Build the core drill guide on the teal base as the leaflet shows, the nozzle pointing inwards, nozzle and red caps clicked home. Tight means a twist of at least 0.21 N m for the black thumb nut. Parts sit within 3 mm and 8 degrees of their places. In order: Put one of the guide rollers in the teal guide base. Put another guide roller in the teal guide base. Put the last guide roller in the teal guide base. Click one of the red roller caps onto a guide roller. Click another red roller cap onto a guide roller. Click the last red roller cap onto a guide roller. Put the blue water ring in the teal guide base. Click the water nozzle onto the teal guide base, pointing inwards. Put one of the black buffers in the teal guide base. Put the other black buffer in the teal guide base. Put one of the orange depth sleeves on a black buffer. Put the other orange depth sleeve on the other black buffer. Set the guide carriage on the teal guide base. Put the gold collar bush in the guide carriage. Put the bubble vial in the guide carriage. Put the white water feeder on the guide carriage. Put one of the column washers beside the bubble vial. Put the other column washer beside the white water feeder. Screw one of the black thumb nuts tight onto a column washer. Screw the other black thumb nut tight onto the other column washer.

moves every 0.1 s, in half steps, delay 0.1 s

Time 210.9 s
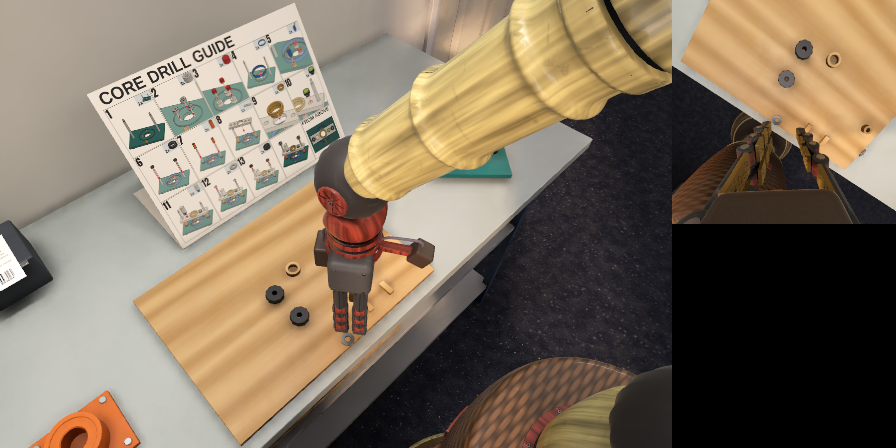C551 R498655334501600501514499599040e554506294

R494538492
R503520500
hold
R503498500
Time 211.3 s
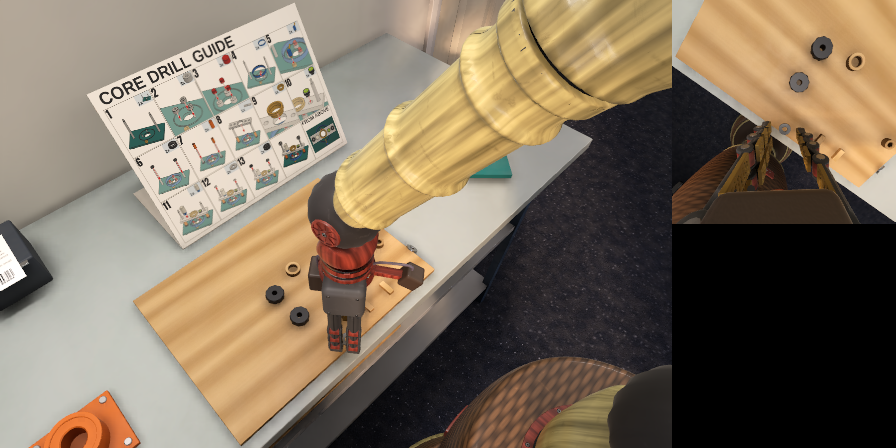C551 R498661333500600500513500599040e550508296

hold
hold
hold
R504498501
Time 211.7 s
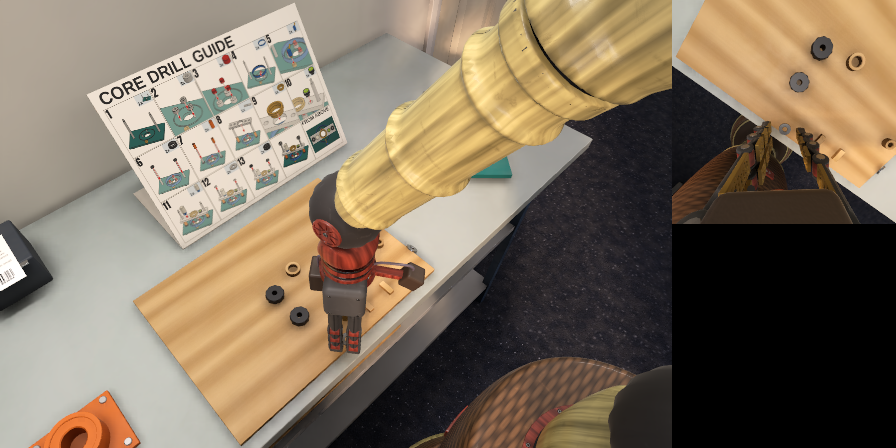C551 R498661333500600500513500599040e550508296

hold
R504498501
hold
hold
hold
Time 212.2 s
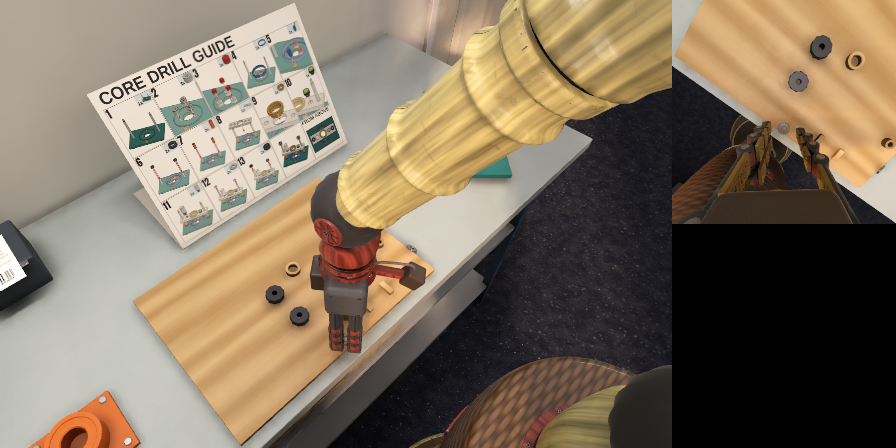C551 R498661334500600500513500599040e550508296

R503510500500498500500
R503524500
R503532500
R501526501
R501512501
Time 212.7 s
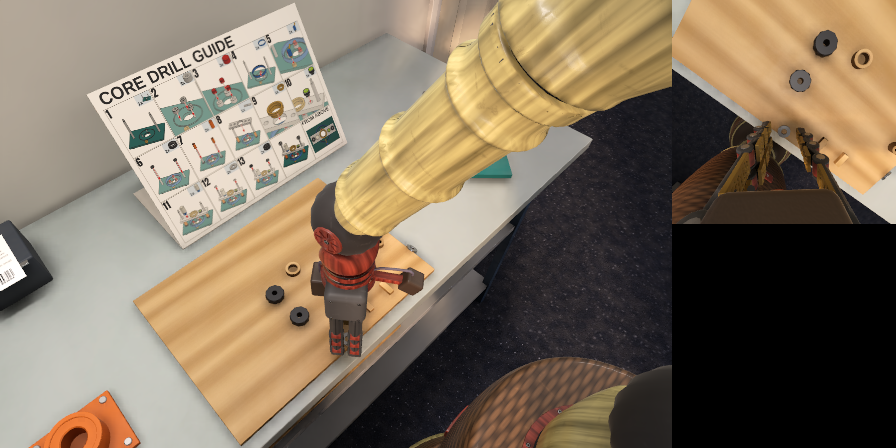C551 R498667334500600500512500599040e546511299

hold
R504502498500500500490
R503502500500500500490
R503502500500500500490
hold
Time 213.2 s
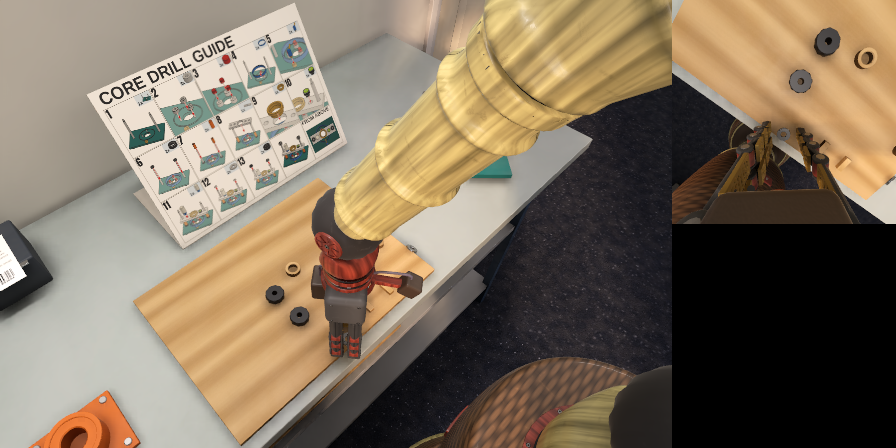C551 R498667334500600500512500599040e546511299

hold
hold
R503502500500500500477
hold
